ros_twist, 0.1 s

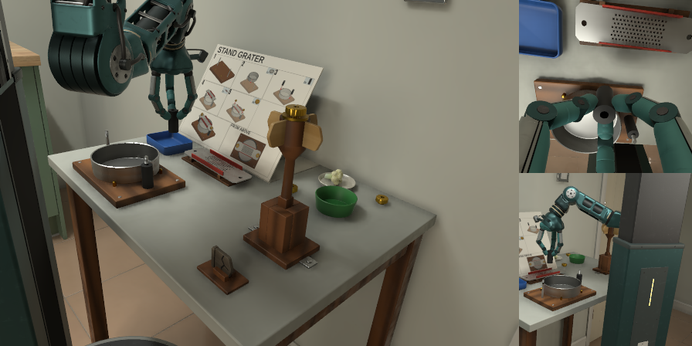R 199 248 151, 1 -1 -100, -1 -100 0, 18, tips 0 -19 152, 14 8 153, -14 8 152. Base. Camera 94 -631 411, 32 85 -42, 94 -32 7

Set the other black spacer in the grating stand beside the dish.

twist: {linear: {x: -0.262, y: 0.125, z: 0.035}, angular: {x: -0.01, y: -0.04, z: 0.72}}
gripper: {position: 0.003}
thumb: {thumb_x: 0.000, thumb_y: 0.000, thumb_z: 0.000}
index: {index_x: 0.000, index_y: 0.000, index_z: 0.000}
middle: {middle_x: 0.000, middle_y: 0.000, middle_z: 0.000}
cmd_vel: {linear: {x: 0.000, y: 0.000}, angular: {z: 0.00}}
